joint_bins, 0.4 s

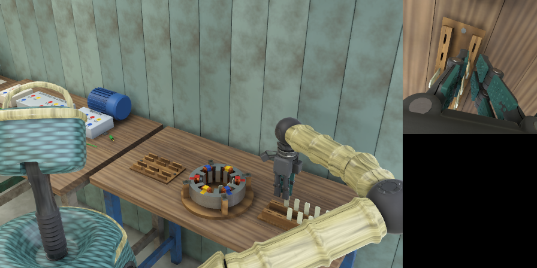R joints 136 61 43 105 -72 -80 -35, 696 -437 96, 0 0 -100, 93 -37 0, 16. Torso joints 499. Camera -534 -434 1007, 85 19 -50, 21 -98 -1

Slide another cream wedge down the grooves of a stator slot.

128 127 128 128 128 127 128 0 128
